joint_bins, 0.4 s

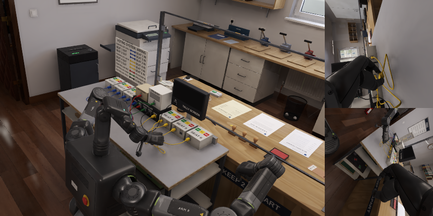R joints 116 69 -94 75 128 -84 -86, 506 -401 1073, 34 0 -94, 0 100 0, 20, tips 15 22 124, 15 72 125, 6 43 74, -10 40 66, -21 39 59. L joints 111 45 -125 124 20 -63 44, 530 197 911, 57 50 -66, -67 74 -2, 3, tips 15 -34 124, 16 -59 126, 7 -45 63, -10 -43 56, -22 -42 51. Torso joints 247. Base. Camera -443 -798 1941, 61 62 -49, 74 -66 9

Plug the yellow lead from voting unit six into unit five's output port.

126 128 127 128 128 129 127 53 128 128 128 128 128 128 128 128 128 128 128 128 128 128 128 123 144 130 90 130 224 79 0 128 128 128 128 128 128 128 128 128 128 128 128 128 128 128 130 128 128 128
